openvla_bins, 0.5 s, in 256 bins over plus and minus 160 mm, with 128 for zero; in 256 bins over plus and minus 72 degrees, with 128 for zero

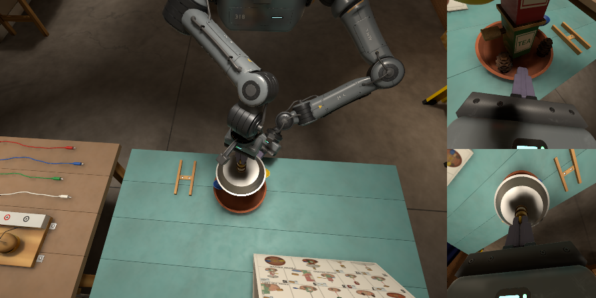R 57 28 801, 3 48 88, -87 -41 25, 5. L 119 60 1041, -55 81 22, -73 -59 34, 0. Base. Camera 995, -3 -48 -88

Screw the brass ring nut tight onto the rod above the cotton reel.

128 128 129 131 175 215 0 128 128 128 128 128 128 0 128 128 128
